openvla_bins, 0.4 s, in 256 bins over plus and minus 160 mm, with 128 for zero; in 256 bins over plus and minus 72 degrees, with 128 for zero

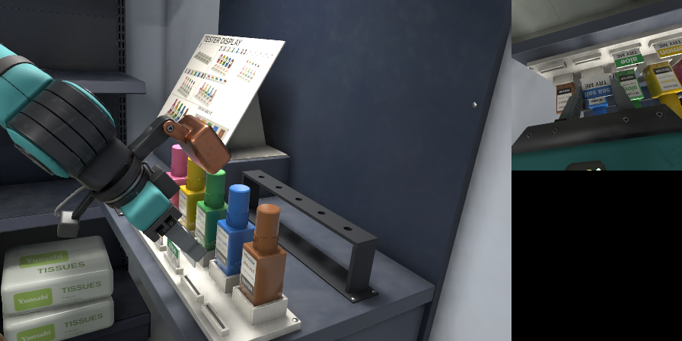R -95 99 571, 50 64 58, -52 -31 79, 49. Camera 1165, 9 -95 -31

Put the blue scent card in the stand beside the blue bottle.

129 143 131 128 128 128 90
